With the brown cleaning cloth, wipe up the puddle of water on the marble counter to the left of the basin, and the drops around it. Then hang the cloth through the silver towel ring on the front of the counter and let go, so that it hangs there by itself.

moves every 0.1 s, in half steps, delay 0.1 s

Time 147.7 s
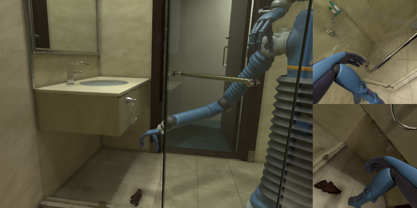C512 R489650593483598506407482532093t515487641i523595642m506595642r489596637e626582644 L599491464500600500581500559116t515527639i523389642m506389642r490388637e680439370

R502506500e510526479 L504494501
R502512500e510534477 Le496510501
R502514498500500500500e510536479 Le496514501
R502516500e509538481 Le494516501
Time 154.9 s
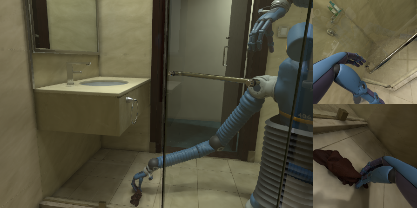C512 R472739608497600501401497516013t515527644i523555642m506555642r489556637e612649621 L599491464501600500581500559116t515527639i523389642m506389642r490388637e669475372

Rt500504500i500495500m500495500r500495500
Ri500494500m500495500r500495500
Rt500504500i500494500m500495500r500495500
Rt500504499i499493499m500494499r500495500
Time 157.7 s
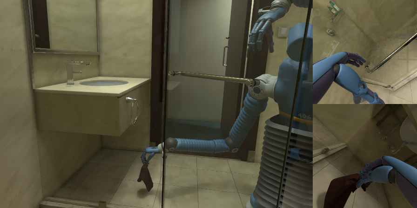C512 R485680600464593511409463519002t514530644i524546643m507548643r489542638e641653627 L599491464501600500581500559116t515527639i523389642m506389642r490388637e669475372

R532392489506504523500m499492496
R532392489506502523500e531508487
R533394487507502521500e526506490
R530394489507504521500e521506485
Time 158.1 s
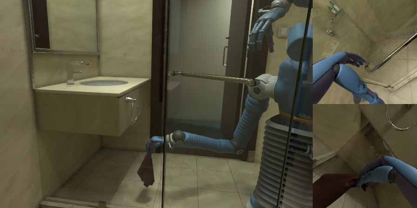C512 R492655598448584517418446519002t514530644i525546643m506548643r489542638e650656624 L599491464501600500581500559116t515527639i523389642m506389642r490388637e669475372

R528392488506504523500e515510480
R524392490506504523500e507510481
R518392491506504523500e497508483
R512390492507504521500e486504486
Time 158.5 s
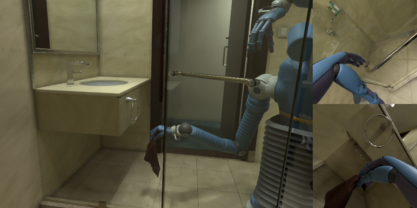C512 R496635596437575522427434518002t514530644i525546643m506548643r489542638e653657622 L599491464501600500581500559116t515527639i523389642m506389642r490388637e669475372

R507390495507504521500e478504488
R503390496507504521500e469504489
R501390496505502521500e461502489
R499388496505502521500e455500490
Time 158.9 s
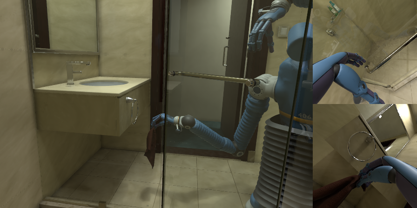C512 R496611595427563527439423517002t514530644i525546643m506548644r489542638e648658620 L599491464501600500581500559116t515527639i523389642m506389642r490388637e669475372

R497388495507504521500e449498491
R497390495507504521500e444496493
R497390495507504521500e442494492
R496390497507504521500e440490492
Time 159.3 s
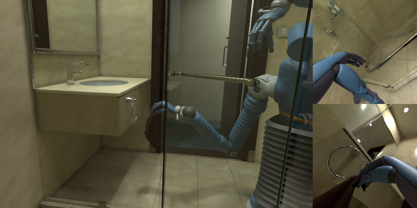C512 R495588594419550531452414515001t514531644i525546643m506548644r489542638e637657619 L599491464501600500581500559116t515527639i523389642m506389642r490388637e669475372

R496388497507502521500e438488494
R496390497505502521500m499491495e436486493
R496398497505504519500i495488494e436486493
R497404495505504519500e440484494
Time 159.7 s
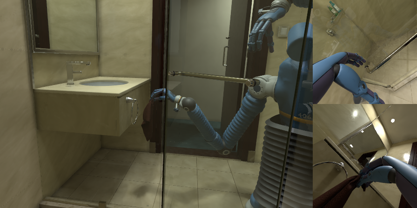C512 R493564594414537535465407512001t514531644i525546643m506549644r489542638e624654618 L599491464501600500581500559116t515527639i523389642m506389642r490388637e669475372

R499418496503502517500t503520498
R500432498504502513500
R500450500503502509500
R500466500503500507500
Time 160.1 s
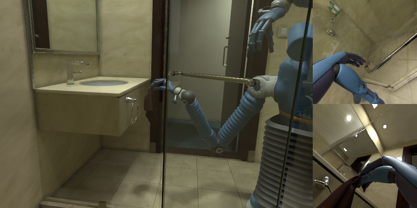C512 R493548593411527537475404510001t513531644i523546643m506549644r489542638e612650617 L599491464501600500581500559116t515527639i523389642m506389642r490388637e669475372

R500480500501500504500
hold
hold
hold
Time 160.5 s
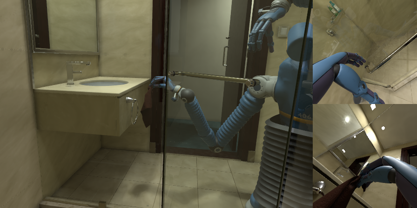C512 R492545593411525538477403509001t513531644i523546643m506549644r489542638e609649617 L599491464501600500581500559116t515527639i523389642m506389642r490388637e669475372

hold
R504496499
hold
hold
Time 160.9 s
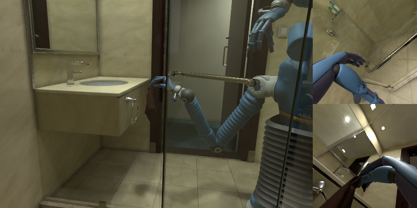C512 R492545593411525538477403509001t513531644i523546643m506549644r489542638e609649617 L599491464500600500581500559116t515527639i523389642m506389642r490388637e669475372

hold
hold
hold
hold
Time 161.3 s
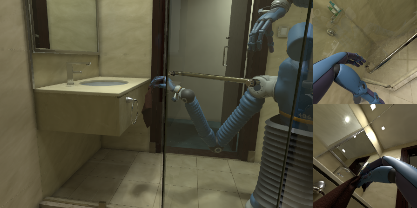C512 R492545593411525538477403509001t513531644i523546643m506549644r489542638e609649617 L599491464501600500581500559116t515527639i523389642m506389642r490388637e669475372

hold
hold
hold
hold
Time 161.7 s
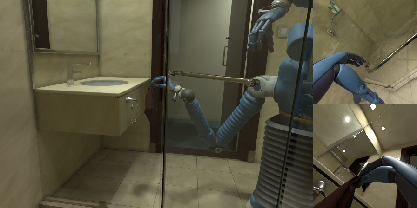C512 R492545593411525538477403509001t513531644i523546643m506549644r489542638e609649617 L599491464501600500581500559116t515527639i523389642m506389642r490388637e669475372

hold
hold
hold
hold
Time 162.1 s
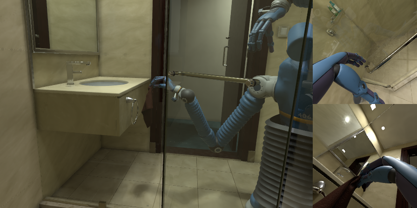C512 R492545593411525538477403509001t513531644i523546643m506549644r489542638e609649617 L599491464501600500581500559116t515527639i523389642m506389642r490388637e669475372

hold
hold
hold
hold
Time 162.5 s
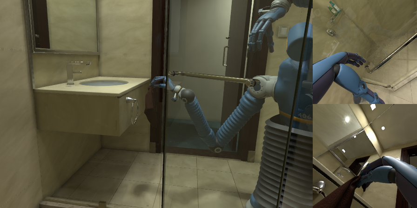C512 R492545593411525538477403509001t513531644i523546643m506549644r489542638e609649617 L599491464501600500581500559116t515527639i523389642m506389642r490388637e669475372

hold
hold
hold
hold
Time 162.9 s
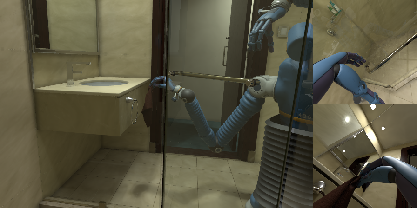C512 R492545593411525538477403509001t513531644i523546643m506549644r489542638e609649617 L599491464501600500581500559116t515527639i523389642m506389642r490388637e669475372

hold
hold
hold
hold
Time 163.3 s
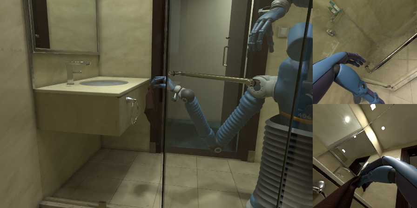C512 R492545593411525538477403509001t513531644i523546643m506549644r489542638e609649617 L599491464501600500581500559116t515527639i523389642m506389642r490388637e669475372

hold
hold
hold
hold
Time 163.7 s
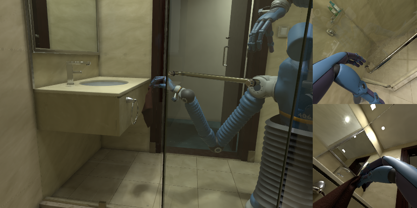C512 R492545593411525538477403509001t513531644i523546643m506549644r489542638e609649617 L599491464501600500581500559116t515527639i523389642m506389642r490388637e669475372

hold
hold
hold
hold
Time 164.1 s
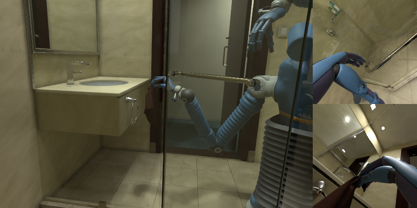C512 R492545593411525538477403509001t513531644i523546643m506549644r489542638e609649617 L599491464501600500581500559116t515527639i523389642m506389642r490388637e669475372

hold
hold
hold
hold
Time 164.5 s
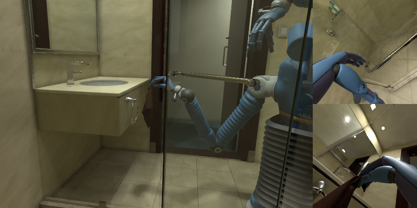C512 R492545593411525538477403509001t513531644i523546643m506549644r489542638e609649617 L599491464501600500581500559116t515527639i523389642m506389642r490388637e669475372

hold
hold
hold
hold
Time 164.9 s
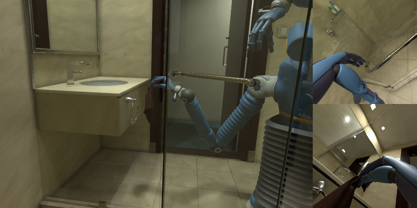C512 R492545593411525538477403509001t513531644i523546643m506549644r489542638e609649617 L599491464501600500581500559116t515527639i523389642m506389642r490388637e669475372

hold
hold
hold
hold
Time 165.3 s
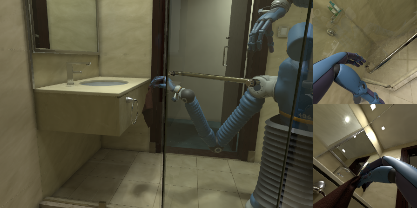C512 R492545593411525538477403509001t513531644i523546643m506549644r489542638e609649617 L599491464501600500581500559116t515527639i523389642m506389642r490388637e669475372

hold
hold
hold
hold
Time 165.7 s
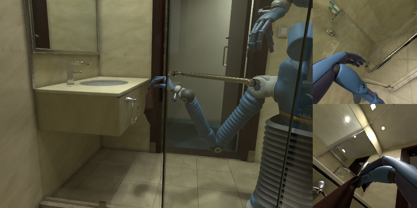C512 R492545593411525538477403509001t513531644i523546643m506549644r489542638e609649617 L599491464501600500581500559116t515527639i523389642m506389642r490388637e669475372

hold
hold
hold
hold
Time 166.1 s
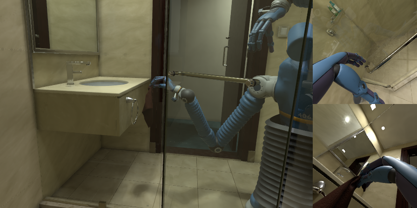C512 R492545593411525538477403509001t513531644i523546643m506549644r489542638e609649617 L599491464501600500581500559116t515527639i523389642m506389642r490388637e669475372

hold
hold
hold
hold
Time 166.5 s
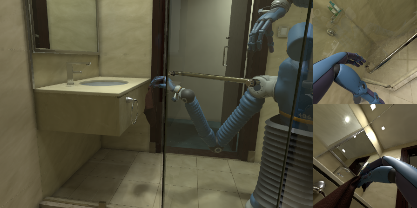C512 R492545593411525538477403509001t513531644i523546643m506549644r489542638e609649617 L599491464501600500581500559116t515527639i523389642m506389642r490388637e669475372

hold
hold
hold
hold
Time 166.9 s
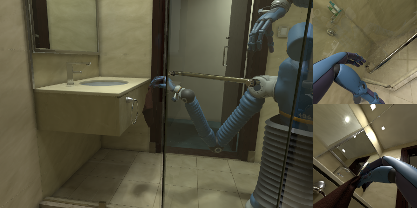C512 R492545593411525538477403509001t513531644i523546643m506549644r489542638e609649617 L599491464501600500581500559116t515527639i523389642m506389642r490388637e669475372

hold
hold
hold
hold
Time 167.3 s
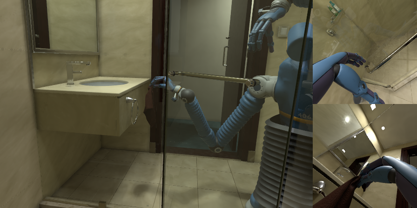C512 R492545593411525538477403509001t513531644i523546643m506549644r489542638e609649617 L599491464501600500581500559116t515527639i523389642m506389642r490388637e669475372

hold
hold
hold
hold
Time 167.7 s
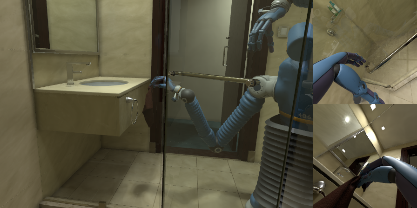C512 R492545593411525538477403509001t513531644i523546643m506549644r489542638e609649617 L599491464501600500581500559116t515527639i523389642m506389642r490388637e669475372

hold
hold
hold
hold
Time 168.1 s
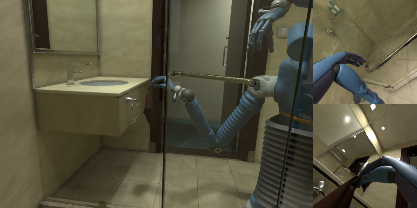C512 R492545593411525538477403509001t513531644i523546643m506549644r489542638e609649617 L599491464501600500581500559116t515527639i523389642m506389642r490388637e669475372

hold
hold
hold
hold
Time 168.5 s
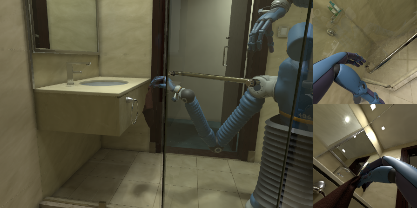C512 R492545593411525538477403509001t513531644i523546643m506549644r489542638e609649617 L599491464501600500581500559116t515527639i523389642m506389642r490388637e669475372

hold
hold
hold
hold
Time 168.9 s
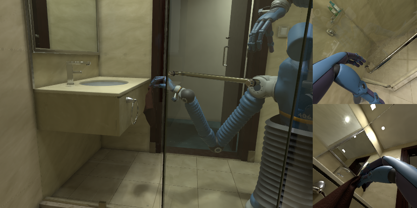C512 R492545593411525538477403509001t513531644i523546643m506549644r489542638e609649617 L599491464501600500581500559116t515527639i523389642m506389642r490388637e669475372

hold
hold
hold
hold
